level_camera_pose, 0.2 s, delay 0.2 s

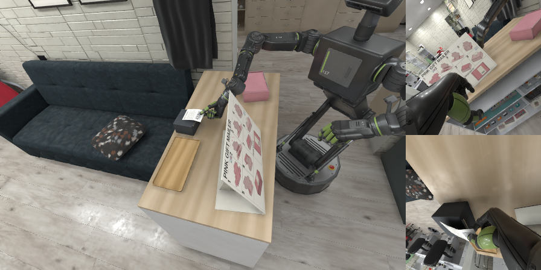R -93 662 714, -95 4 -31, 5 100 -2, 0, tips 15 43 124, 18 53 125, 6 44 65, -10 40 58, -21 40 52. L 390 593 426, -19 98 8, 91 20 -36, 28, tips 15 -17 125, 15 -77 125, 6 -43 74, -10 -41 66, -21 -39 60. Base. Camera 761, -10 75 65, 99 13 0
R477665429405504469505600498000t500500500i500500500m500500500r500500500l500500500 L597648357481598508591520464028t500500500i500500500m500500500r500500500l500500500 B500500500

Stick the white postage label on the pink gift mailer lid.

R486654434405504470505600498000t501516494i501484493m500501498r499501499l500501499
